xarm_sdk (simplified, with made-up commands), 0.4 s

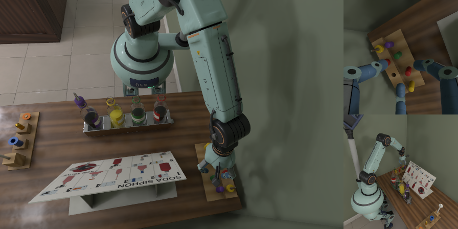R 530 228 178, 23 13 -96, -78 -56 -27, 51, tips 0 -34 147, 29 17 146, -29 17 147. Base. Camera 613 -6 811, -43 15 -89, 12 99 10
arm.set_servo_cartesian([529.9, 228.1, 177.6, -164.6, -1.5, -54.9])
arm.set_gripper_position(308)
arm.move_thumb(0.0, -34.2, 146.7)
arm.move_index(28.9, 17.2, 146.1)
arm.move_middle(-29.0, 16.7, 146.8)
base.move(0.0, 0.0, 0.0)

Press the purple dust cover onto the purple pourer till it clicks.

arm.set_servo_cartesian([586.1, 273.2, 131.9, -173.3, -0.9, -51.2])
arm.set_gripper_position(309)
arm.move_thumb(0.0, -34.4, 146.8)
arm.move_index(29.3, 17.5, 145.7)
arm.move_middle(-28.7, 16.7, 146.6)
base.move(-0.1, 0.0, 0.0)
